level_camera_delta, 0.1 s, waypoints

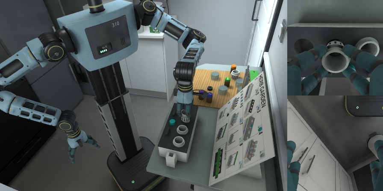R -399 767 569, 0 100 0, 82 0 58, 112, tips 19 -66 131, 19 66 131, -19 66 131, -19 -66 131. L 103 632 638, 0 100 0, -36 0 -93, 21, tips 19 18 130, 19 -19 131, -19 -18 131, -19 19 131. Base. Camera 761, -9 62 78, 99 14 0

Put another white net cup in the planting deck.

R500500500500500500500i500500500m500500500 L500519501499499500485t499491497i500516494m500516494r500484494 B500500500
